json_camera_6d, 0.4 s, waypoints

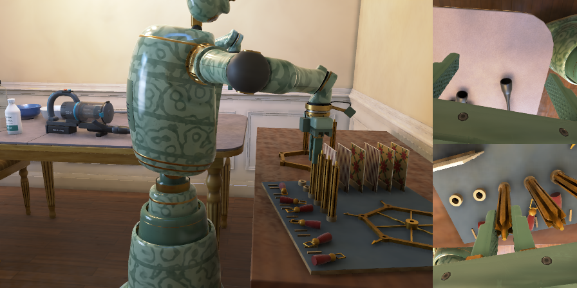R 273 39 1088, -1 97 25, 8 25 -97, 17. L 79 -269 1815, 0 97 25, -28 24 -93, 110. Base. Camera 435, 1 -97 -25
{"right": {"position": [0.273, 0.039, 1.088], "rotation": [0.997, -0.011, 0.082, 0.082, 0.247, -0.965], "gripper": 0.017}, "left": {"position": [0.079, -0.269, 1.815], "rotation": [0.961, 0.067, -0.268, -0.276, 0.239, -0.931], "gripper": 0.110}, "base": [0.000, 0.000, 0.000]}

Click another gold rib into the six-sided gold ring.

{"right": {"position": [0.272, 0.007, 1.100], "rotation": [0.997, -0.009, 0.073, 0.073, 0.248, -0.966], "gripper": 0.000}, "left": {"position": [0.079, -0.269, 1.815], "rotation": [0.961, 0.067, -0.268, -0.276, 0.239, -0.931], "gripper": 0.110}, "base": [0.000, 0.000, 0.000]}
